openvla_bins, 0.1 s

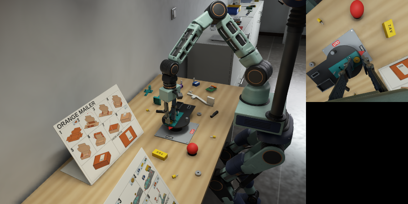R 90 82 1366, 5 86 51, -69 39 -60, 32. Base. Camera 865, -4 -86 -50

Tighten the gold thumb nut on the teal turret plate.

128 128 128 126 90 105 60 128 128 128
